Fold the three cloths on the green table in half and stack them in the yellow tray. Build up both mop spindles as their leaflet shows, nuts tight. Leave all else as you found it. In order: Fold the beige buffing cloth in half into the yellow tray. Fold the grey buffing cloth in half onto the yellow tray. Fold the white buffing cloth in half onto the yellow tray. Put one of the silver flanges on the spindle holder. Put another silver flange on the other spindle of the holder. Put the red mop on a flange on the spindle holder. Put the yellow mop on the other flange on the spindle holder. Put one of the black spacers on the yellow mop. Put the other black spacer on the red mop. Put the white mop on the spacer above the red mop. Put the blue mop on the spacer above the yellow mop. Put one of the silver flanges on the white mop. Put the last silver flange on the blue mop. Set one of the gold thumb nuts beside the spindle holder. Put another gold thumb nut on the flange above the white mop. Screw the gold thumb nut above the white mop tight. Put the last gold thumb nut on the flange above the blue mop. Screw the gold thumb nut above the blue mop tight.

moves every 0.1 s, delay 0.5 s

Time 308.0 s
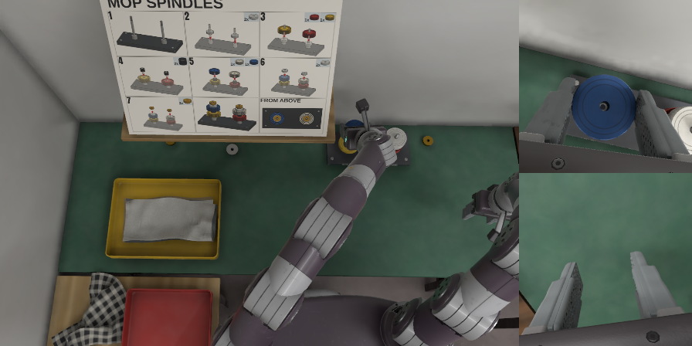C571 R635792320500600500402500519049e605687279 L562787380496579561600500507059e527712294

L500500499
hold
L499501499
L499501499
L499502499
L499502499
L499502499
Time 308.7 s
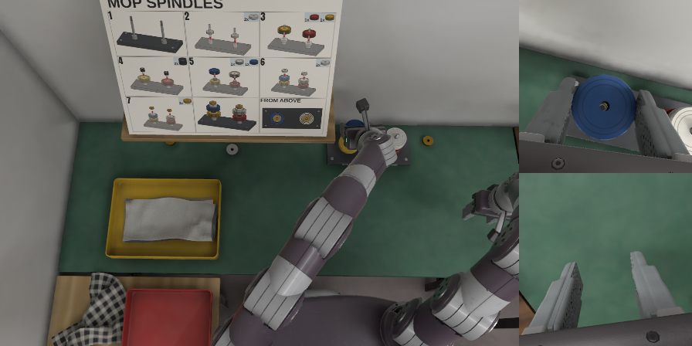C571 R635792320500600500402500519049e605687279 L562787380496579561600500507059e527712294

L499501499
L499501499
L499502498
L499503498
